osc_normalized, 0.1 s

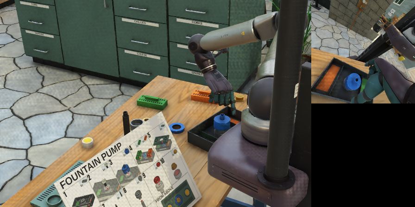R 386 -243 127, 0 0 -100, -98 17 0, 72, tips 15 -12 123, 15 106 123, 6 44 74, -10 39 67, -21 39 60. Base. Camera -493 985 1017, 61 -61 -50, -73 -68 -4

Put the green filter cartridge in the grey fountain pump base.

[-0.005, 0.007, 0.004, 0.000, 0.000, 0.000, -0.50, 0.000, 0.000, 0.000, 0.000, 0.000, 0.000, 0.000, 0.000, 0.000, 0.000, 0.000, 0.000, 0.000, 0.000, 0.000, 0.016, -0.016, 0.000]
